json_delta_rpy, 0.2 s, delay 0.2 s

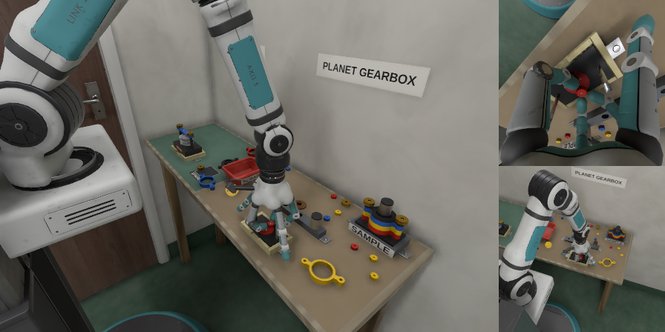R 445 -142 24, 0 0 -100, 100 -5 0, 25, tips 0 -21 132, 101 -33 139, 12 16 132, -12 16 132, -105 -34 136. Base. Camera 106 -549 511, 49 72 -50, 82 -57 -2

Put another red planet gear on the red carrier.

{"arm": {"position": {"x": 0.5, "y": -1.5, "z": 19.3}, "rotation": {"roll": 0.0, "pitch": 0.1, "yaw": -1.5}, "grip": 0.17, "index": {"index_x": 1.6, "index_y": -0.3, "index_z": -1.0}, "little": {"little_x": -0.9, "little_y": -0.5, "little_z": -0.9}}}
